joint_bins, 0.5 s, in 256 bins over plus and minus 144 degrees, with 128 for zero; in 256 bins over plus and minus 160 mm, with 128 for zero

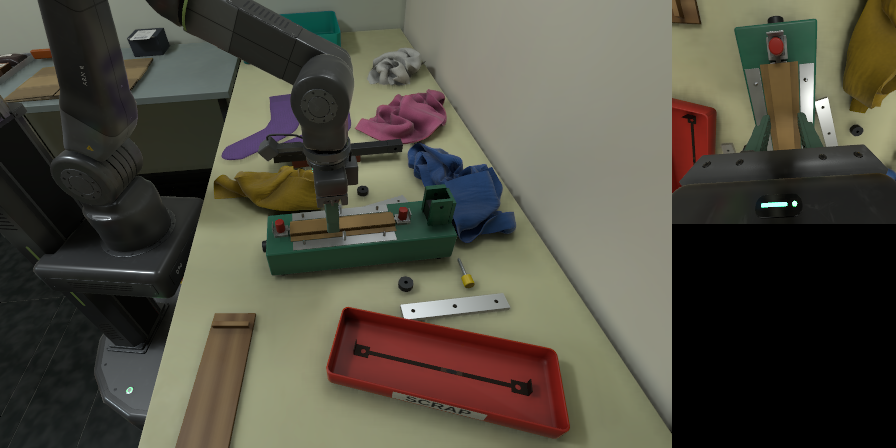R joints 2 30 87 0 63 -13, 528 -79 94, 0 0 -100, -20 98 0, 38. Torso joints 329. Base. Camera 597 -527 529, -10 70 -71, 99 10 -4

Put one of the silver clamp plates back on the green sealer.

120 129 124 124 130 131 82 128 128 128 128
